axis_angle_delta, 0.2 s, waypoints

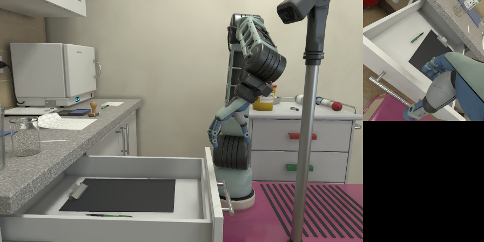R 318 284 960, -14 -1 -99, 99 0 -14, 71, tips 12 -2 105, 18 81 105, 3 81 105, -10 81 102, -23 82 89. Camera 421 1038 1166, 4 -98 -20, -100 -4 1

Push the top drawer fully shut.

position: -4.5 -0.1 -2.6; rotation: 0.33 0.94 0.03 1.0; gripper: 7.0; thumb: 0.0 0.1 0.0; index: 0.0 -0.1 0.0; ring: 0.0 0.0 0.0; little: 0.1 -0.1 0.1
